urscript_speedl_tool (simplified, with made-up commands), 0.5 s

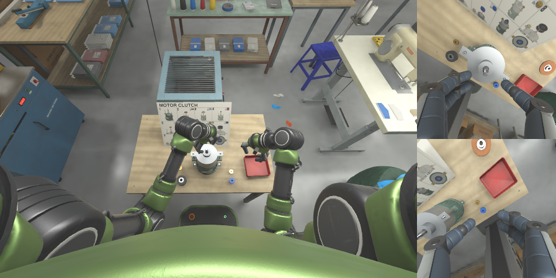R 202 718 286, 0 100 0, 87 0 -50, 38, tips 0 -28 145, 12 27 146, -12 27 147. L -7 726 334, 0 100 0, 87 0 50, 51, tips 0 34 145, 12 -34 146, -12 -34 147. Base. Head 0 63. Camera 1746, 0 89 45, 100 0 0

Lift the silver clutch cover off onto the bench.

right: speedl(in_tool([0.000, 0.001, 0.032, 0.00, 0.00, 0.00]), a=5)
right: rq_move(179)
right: set_thumb([0.000, 0.000, 0.000])
right: set_index([0.000, 0.000, 0.000])
right: set_middle([0.000, 0.000, 0.000])
left: speedl(in_tool([0.000, 0.001, 0.032, 0.00, 0.00, 0.00]), a=5)
left: rq_move(151)
left: set_thumb([0.000, 0.000, 0.000])
left: set_index([0.000, 0.000, 0.000])
left: set_middle([0.000, 0.000, 0.000])
set_base([0.000, 0.000, 0.000])
set_head([0.00, 0.00])
